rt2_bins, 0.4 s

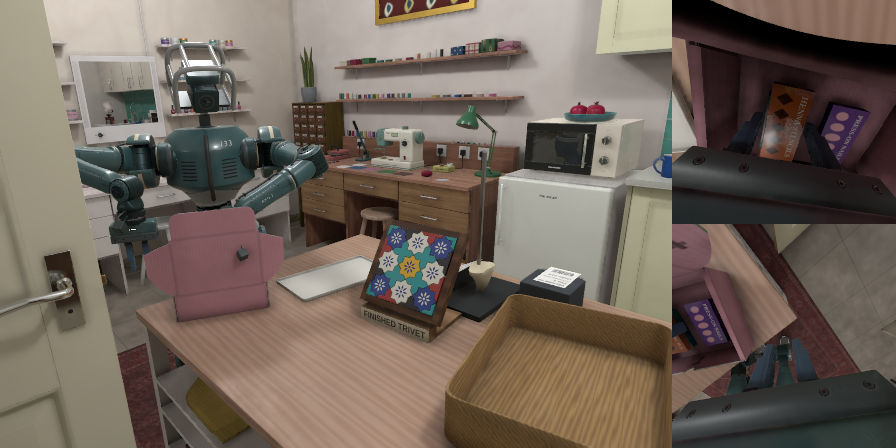R 437 -197 128, -1 0 -100, 4 -100 0, 24. L 475 47 32, 0 -1 -100, 2 -100 1, 59. Base. Camera 1650 55 557, -93 22 -29, 25 97 -4

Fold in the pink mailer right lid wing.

0 166 115 142 140 124 128 254 123 135 179 128 128 128 182 128 128 128
